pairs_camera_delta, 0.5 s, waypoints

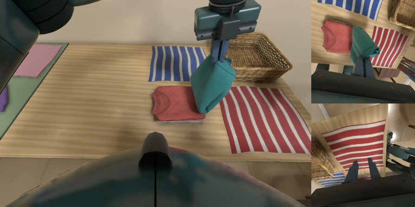R 430 -20 370, -26 55 79, -1 82 -57, 28. L 156 -111 371, 18 61 77, 98 -10 -16, 4. Base. Head 0 52. Camera 429, 0 -62 -79

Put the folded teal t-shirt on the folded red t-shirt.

R: position x=+0 y=+0 z=+0 | L: position x=+6 y=+16 z=+22 rotation rx=+0.0 ry=+3.7 rz=-3.2 grip=-4 | base forward=+0 left=+0 turn_left=+0.0 | head pan=+0.1 tilt=+0.0
